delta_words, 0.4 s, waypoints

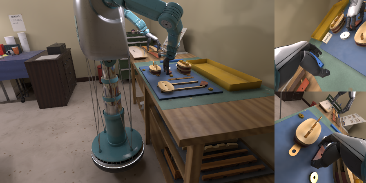R 196 378 1161, 0 100 0, -4 0 100, 62, tips 15 9 125, 21 82 126, 4 89 125. L 124 266 1445, 0 100 -1, -98 0 18, 64, tips 15 -7 125, 21 -86 126, 4 -86 125. Base. Camera 1266, -2 41 91, 100 5 0

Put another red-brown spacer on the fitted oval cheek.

R left 4 up 54 away 1 cw 3 close 18t500509500i500496500m500490500 L right 0 open 1t500500500i500500500m500500500 B500500500
